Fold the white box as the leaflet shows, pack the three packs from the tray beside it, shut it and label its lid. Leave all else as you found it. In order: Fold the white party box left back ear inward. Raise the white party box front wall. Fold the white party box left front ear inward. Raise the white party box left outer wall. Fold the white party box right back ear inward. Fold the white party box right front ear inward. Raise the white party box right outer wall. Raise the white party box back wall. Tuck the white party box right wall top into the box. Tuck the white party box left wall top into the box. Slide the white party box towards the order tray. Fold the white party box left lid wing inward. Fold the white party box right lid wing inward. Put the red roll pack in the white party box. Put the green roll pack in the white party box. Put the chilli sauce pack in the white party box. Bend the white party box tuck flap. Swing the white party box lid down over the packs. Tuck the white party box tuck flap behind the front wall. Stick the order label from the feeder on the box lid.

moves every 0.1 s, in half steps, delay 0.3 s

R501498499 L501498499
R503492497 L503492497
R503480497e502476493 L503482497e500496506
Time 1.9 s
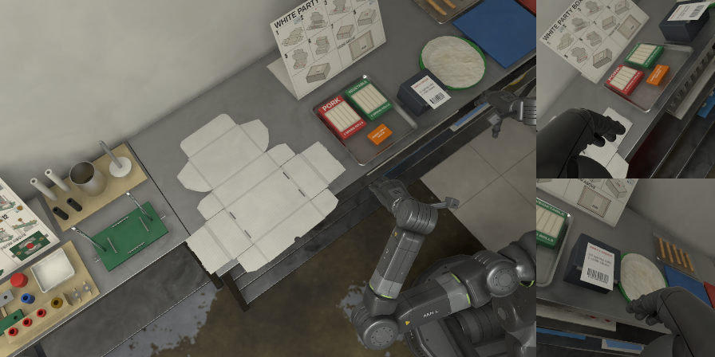C566 R651815434500600500476500597096t515488623i521606624m504606625r487607622l472604602e734782420 L571808363500600500524500403096t515512623i521394624m504394625r487393622l472396602e553809284

R503464497501500501500e503458486 L504466496501500501500e498484510
R504450496e503442480 L504452496e497470506
R504446496e503438480 L504444496e499456504
R503442497e502436479 L503442497500500500500e499450504
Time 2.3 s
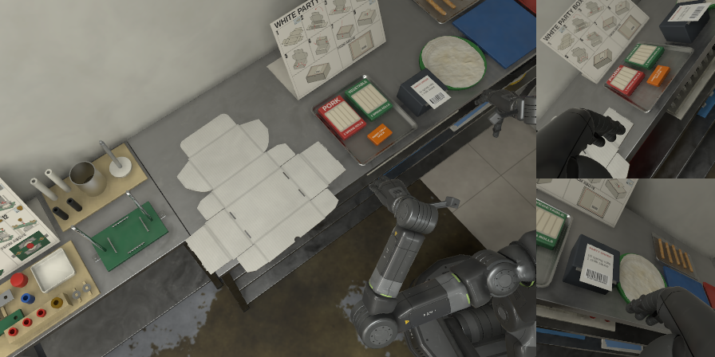C566 R651811434500600500476500597096t515488623i521606624m504606625r487607622l472604602e735777419 L571805363500600500524500403096t515512623i521394624m504394625r487393622l472396602e553807285

R503446500e500440480 L501444501e499450501
R501452501e499446484 L501452501e500454497
R501454501e499448484 L503452500e501454496
R503452500e499446484 L503448500e501450496
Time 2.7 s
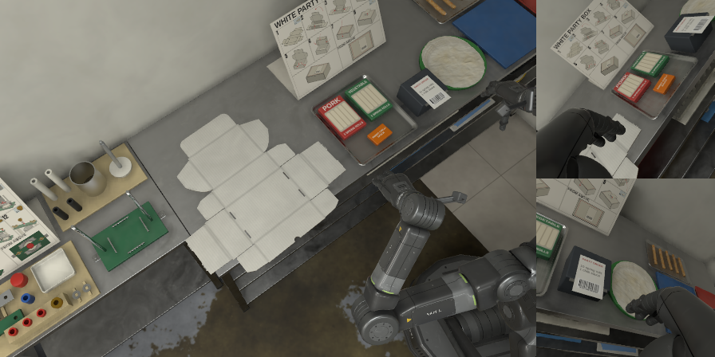C566 R651799433500600500476500597096t515488623i521606624m504606625r487607622l472604602e736764414 L572793363500600501524501403096t515512623i521394624m504394625r487393622l472396602e552797286

R503452500e500448486 L503450500e501450496
R503456500e499450487 L501454501e501454496
R501458501e497452489 L501456501e500458497
R501462501e497458491 L501460501e501462499
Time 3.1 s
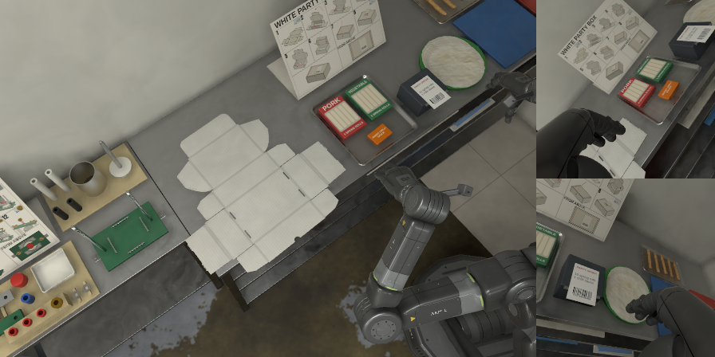C566 R651791433500600500476500597096t515488623i521606624m504606625r487607622l472604602e736756412 L571784363500600501524501403096t515512623i521394624m504394625r487393622l472396602e552789286

R501460501e497456491 L501458501e500462500
R503460500e497454491 L503460503500500500500e501462501
R503470500e499458493 L504468501e501470501
R503482500e499472496 L503480500e503486503
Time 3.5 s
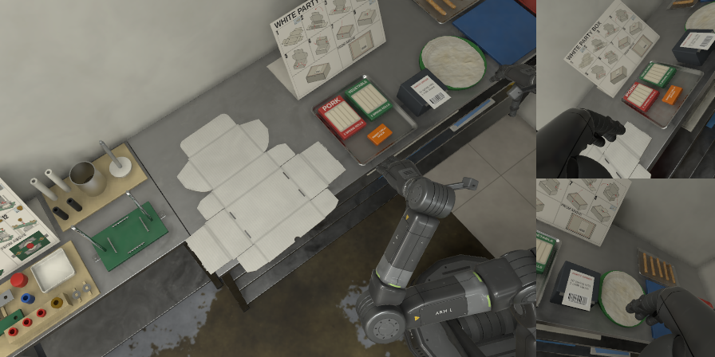C566 R651783434500600500476500597096t515488623i521606624m504606625r487607622l472604602e736747410 L571776363500600501524501403096t515512623i521394624m504394625r487393622l472396602e552780285

Le501502504
hold
R501498501 L503498500
R503496500500500500500
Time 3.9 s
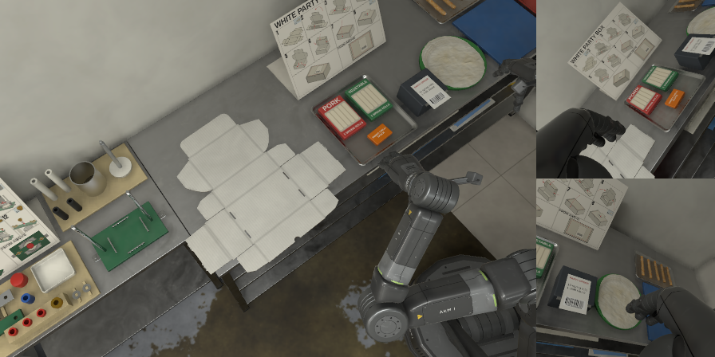C566 R651778434500600500476500597096t515488623i521606624m504606625r487607622l472604602e736739409 L571771363500600500524500403096t515512623i521394624m504394625r487393622l472396602e553773286

hold
hold
B500503501
B501508503
B502514506
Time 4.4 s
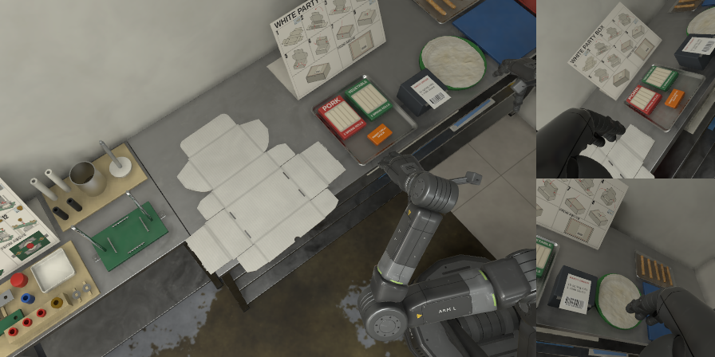C566 R651778434500600500476500597096t515488623i521606624m504606625r487607622l472604602e736739409 L571771363500600500524500403096t515512623i521394624m504394625r487393622l472396602e553774286

B503520508
B503526510
B503531513
B504536515
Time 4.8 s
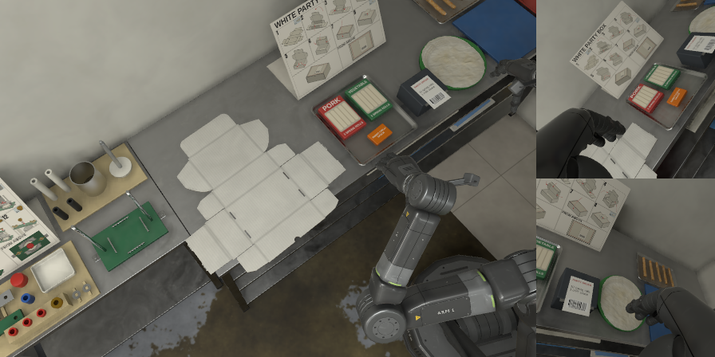C566 R647778433500600500475500597096t515488623i521606624m504606625r487607622l472604602e732739409 L569771362500600500525501403096t515512623i521394624m504394625r487393622l472396602e550774285

L501498499 B505540516
B505545518
B505549520
B505552521
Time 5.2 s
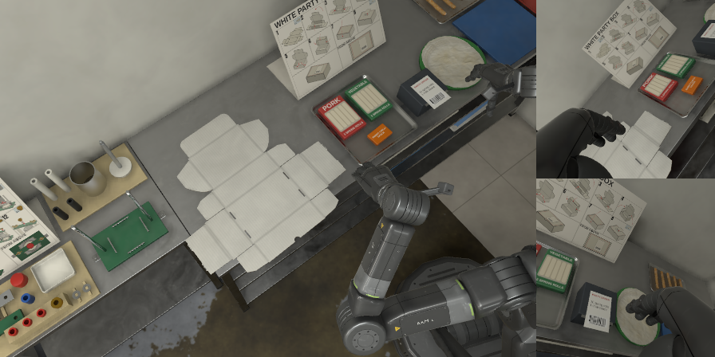C566 R629778430500600500471500596096t515488623i521606624m504606625r487607622l472604602e715739408 L553771356500600500528500404096t515512623i521394624m504394625r487393622l472396602e538774278

B506555522
B506557523
B506559524
B506560524
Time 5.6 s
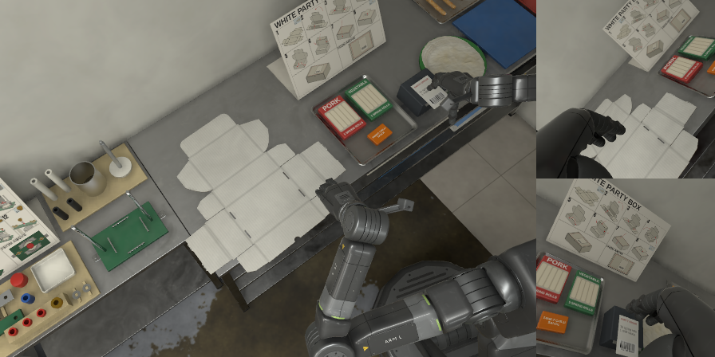C566 R602778423500600500466500594096t515488623i521606624m504606625r487607622l472604602e689738407 L530771345500600500534500406096t515512623i521394624m504394625r487393622l472396602e519774266

B506561524
B506561524
B507561525
B507560525
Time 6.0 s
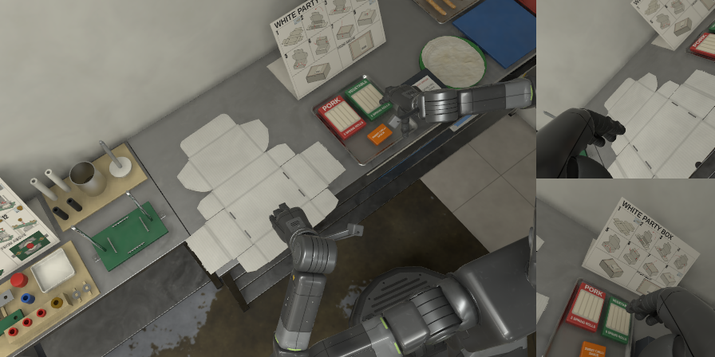C566 R568778413500600500459500591096t515488623i521606624m504606625r487607622l472604602e657738403 L503771329500600500541500409096t515512623i521394624m504394625r487393622l472396602e498774250

B506558524
B505555522
B506553521
B506549520
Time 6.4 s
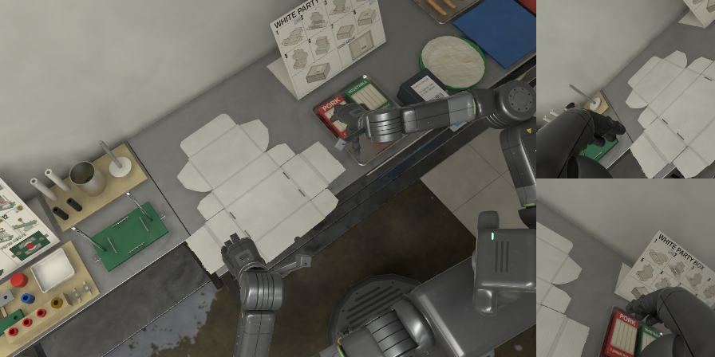C566 R535778400500600500453500588096t515488623i521606624m504606625r487607622l472604602e624738396 L476771312500600500547500412096t515512623i521394624m504394625r487393622l472396602e477774232

B505546519
B504542517
B504537515
B504531512
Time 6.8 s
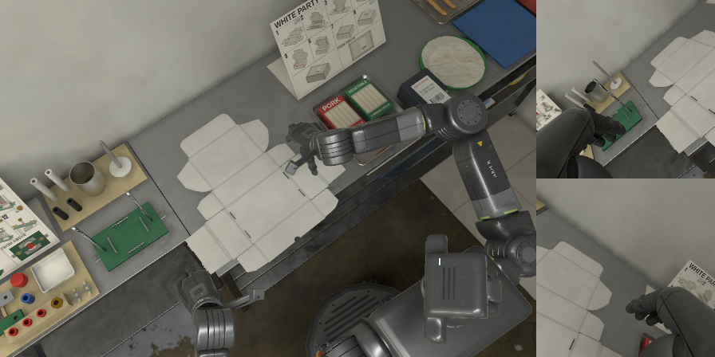C566 R507778386500600500447500585096t515488623i521606624m504606625r487607622l472604602e596739389 L453771294500600501553500415096t515512623i521394624m504394625r487393622l472396602e459774215

B503527511
B502522509
B502516507
B501510504
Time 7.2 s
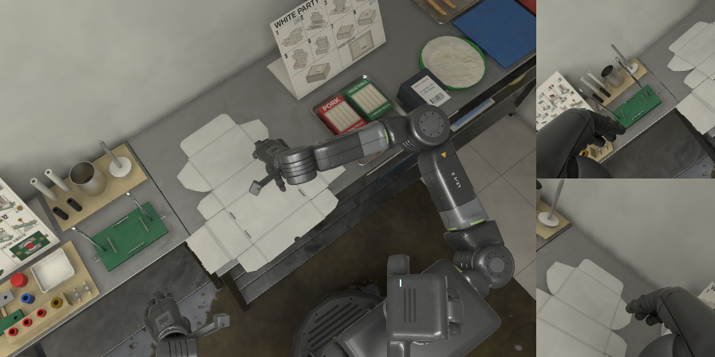C566 R487778375500600500443500582096t515488623i521606624m504606625r487607622l472604602e577739382 L438771281500600501557500418096t515512623i521394624m504394625r487393622l472396602e448774202

hold
hold
hold
hold
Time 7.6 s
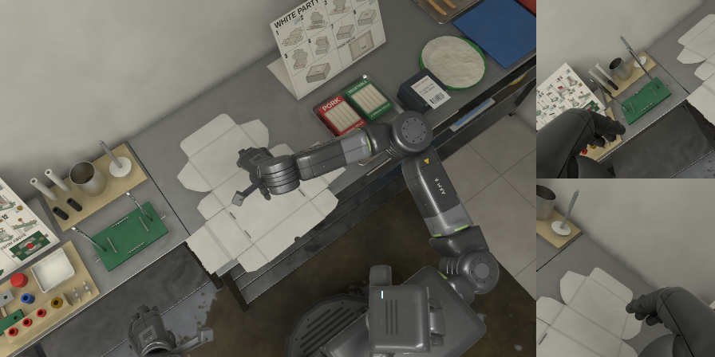C566 R478778370500600500441500581096t515488623i521606624m504606625r487607622l472604602e568739379 L431771275500600501559500419096t515512623i521394624m504394625r487393622l472396602e443773196

hold
hold
hold
hold
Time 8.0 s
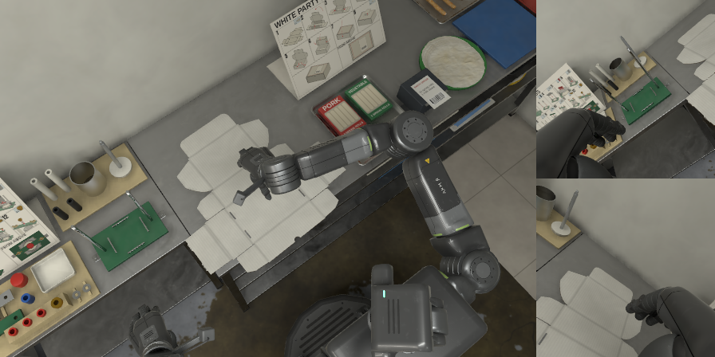C566 R479778370500600500441500581096t515488623i521606624m504606625r487607622l472604602e567739379 L432771275500600500558501419096t515512623i521394624m504394625r487393622l472396602e443774196

hold
hold
hold
hold
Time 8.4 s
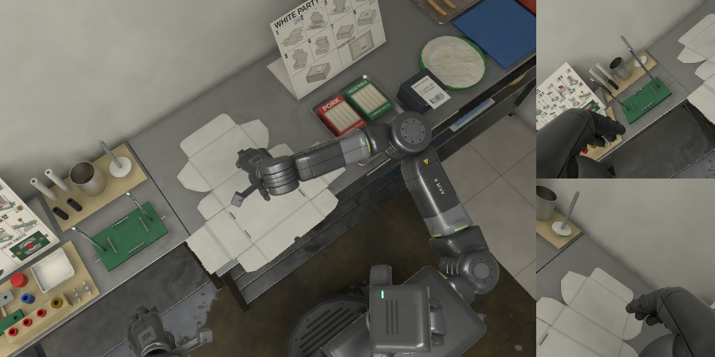C566 R478778370500600500441500581096t515488623i521606624m504606625r487607622l472604602e567738379 L431771275500600501559500419096t515512623i521394624m504394625r487393622l472396602e443774196

R500500497496500501500
R500504492490502504500
R499510484483504505500e503504503
R498514477474506508500e506502503
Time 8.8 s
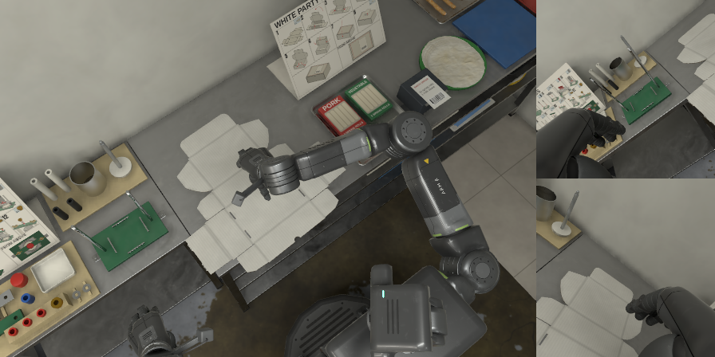C566 R478778370500600500441500581096t515488623i521606624m504606625r487607622l472604602e567738379 L431771275500600500558500419096t515512623i521394624m504394625r487393622l472396602e443774196

R493516470466508511500e508506506
R492516463457512514500e511512509
R491512456449516516500e513514510
R489510449439520517500e517516512
